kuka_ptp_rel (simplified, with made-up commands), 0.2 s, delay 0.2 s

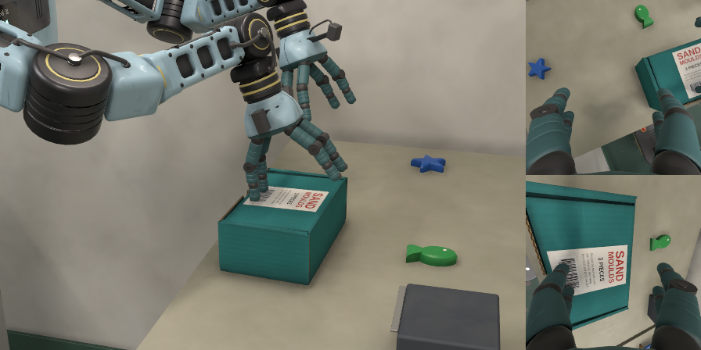R joints 65 4 -77 77 42 -88 73, 536 47 896, 38 -3 -93, 92 -6 38, 112, tips 19 -67 131, 19 66 131, -19 66 131, -19 -66 131. L joints 30 50 -26 110 55 -86 100, 526 258 941, 39 -17 -91, -40 -92 0, 112, tips 19 66 131, 19 -66 131, -19 -66 131, -19 66 131. Torso joints 712. Base. Camera 787 -1004 1346, -26 89 -38, 96 27 -1

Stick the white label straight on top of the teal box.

R: PTP_REL {A1 1.17, A2 -2.33, A3 0.91, A4 -7.10, A5 0.65, A6 2.61, A7 -3.91}
R: SET_thumb({thumb_x -0.2, thumb_y 1.2, thumb_z 0.7})
L: PTP_REL {A1 0.11, A2 -0.09, A3 -0.07, A4 -0.13, A5 -0.03, A6 -0.03, A7 -0.04}
